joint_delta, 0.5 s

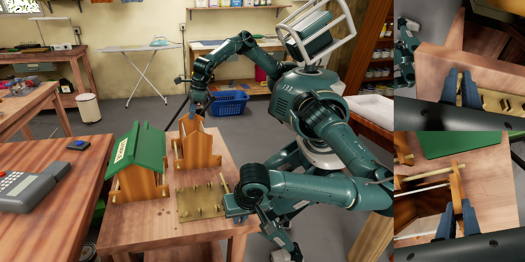R joints 130 -10 -123 67 -47 67 -133, 509 97 158, 25 6 -97, 24 -97 0, 12. L joints 125 101 -119 101 -81 92 -73, 333 496 20, 6 -25 -97, 97 25 0, 9. Torso joints 266. Base. Camera 412 920 560, 8 -86 -50, -100 -8 -2

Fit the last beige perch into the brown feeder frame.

R500499500500500500500488 L501493515516508512524491
